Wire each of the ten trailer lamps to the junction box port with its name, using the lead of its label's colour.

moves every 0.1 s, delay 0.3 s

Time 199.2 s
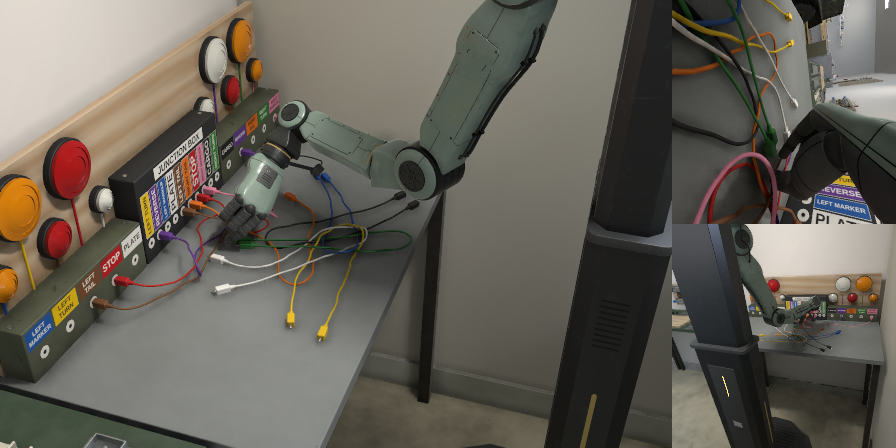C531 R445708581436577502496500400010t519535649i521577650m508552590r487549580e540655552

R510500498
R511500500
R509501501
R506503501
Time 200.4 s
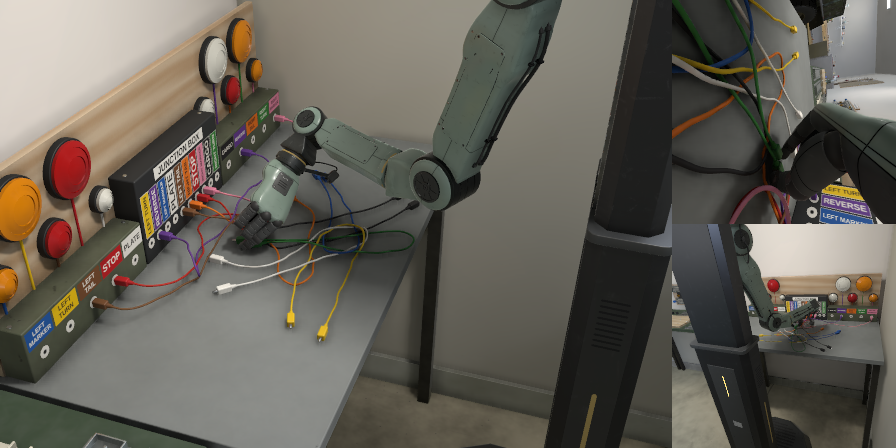C531 R452710579436576502496500400010t519535649i521577650m508552590r487549580e546658547

hold
Rt500501500i501496499m500500499
R500500500t501505498i502490497m500500497r500500498
R500501500t501512496i502484495m500499496r500500496
Rt501517495i502484495m500500496
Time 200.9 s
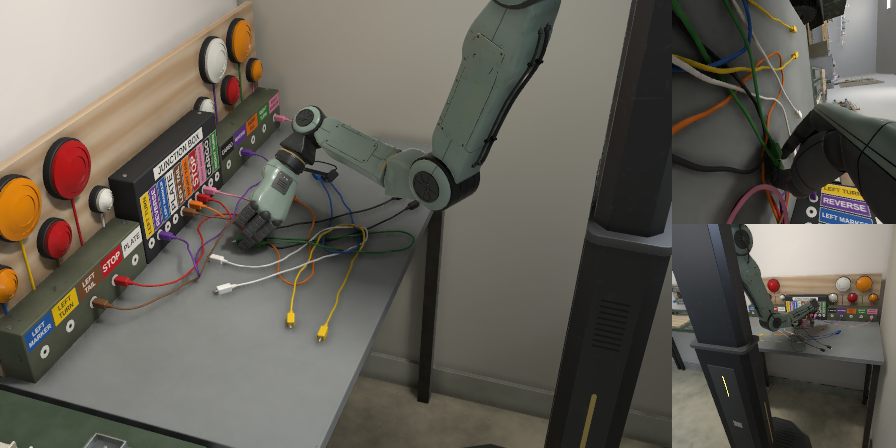C531 R452709579436577503496500400008t519538649i520577651m508552590r487549580e546658547

R500500500t501511496i502490497m500500496r500500496
R501495500t501508498i501493498m500500496r500500497
R501490500m500500496r500500497
R500483500i501491497m500500496r500501497
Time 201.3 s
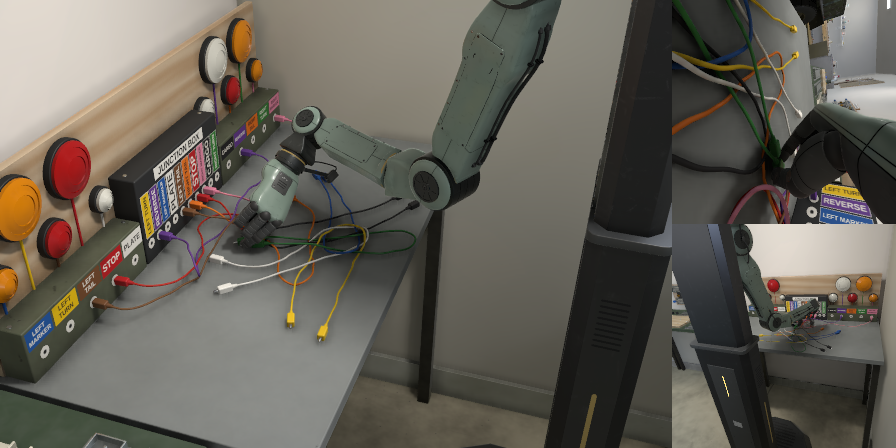C531 R452709579436577503496500400001t520541647i522570649m508552585r487549576e546658547

R500478500t500508498m500500496r500501497
R500480500
R500487500m500501497r500501497
R499494500t500509497i501490497r500501497
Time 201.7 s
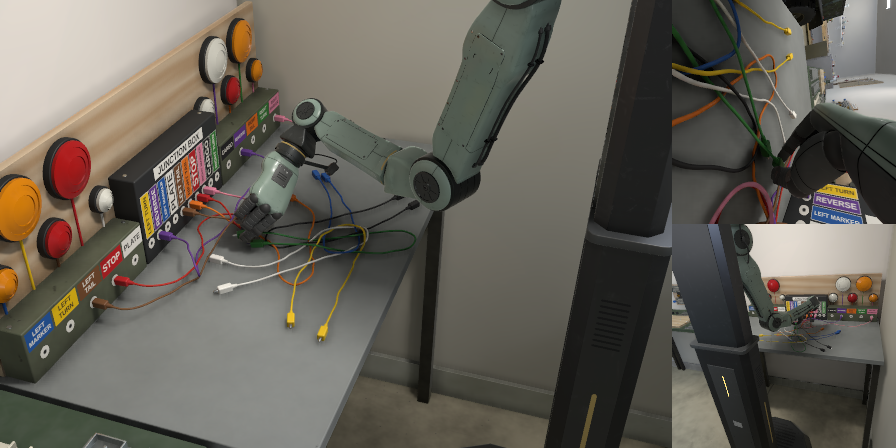C531 R452704579436577503496500400001t520541647i521570649m508552580r487550572e546658547

Rm500501498
Rr500501498
hold
R500499500
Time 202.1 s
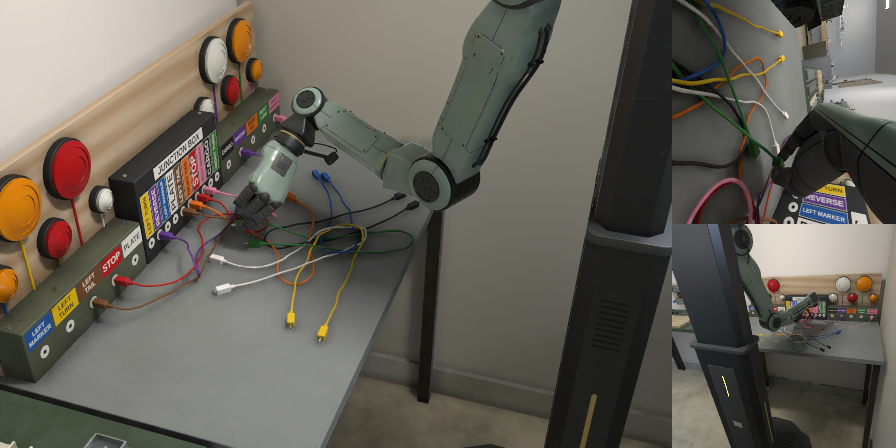C531 R452699579436577503496500400001t520542647i521571649m508553577r486551568e546658547

R499495503500502500500
R498490508500504500500t500509498i502489497
R496484517500506500500
R494479525500509500500
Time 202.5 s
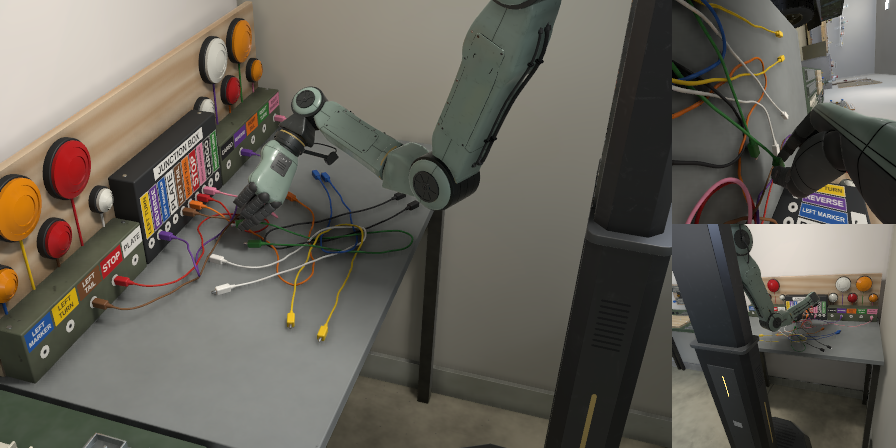C531 R452699579436577503496500400001t520542647i521571649m508554576r486552567e546658547

R492478534500511500500t501511497i502488496
R491481541500512500500
R491488546500512500500
R491494548500511500500
